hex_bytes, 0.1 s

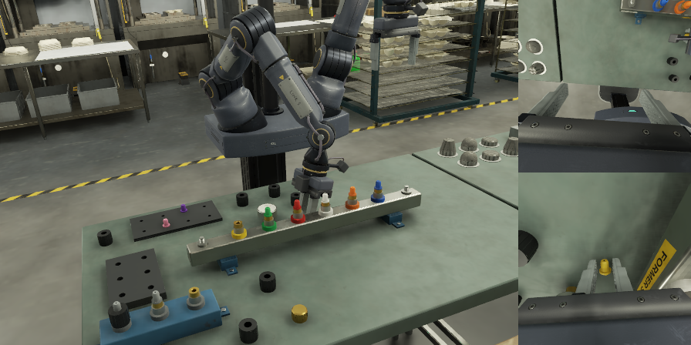R 83 597 1013, -23 96 -17, 52 -3 -85, 23. L 355 251 1233, 0 100 0, -94 0 -35, 110. Base. Camera 1437, -3 41 91, 100 7 0

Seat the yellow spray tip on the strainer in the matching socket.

800800800800800800C9E800800800800800800000800800800
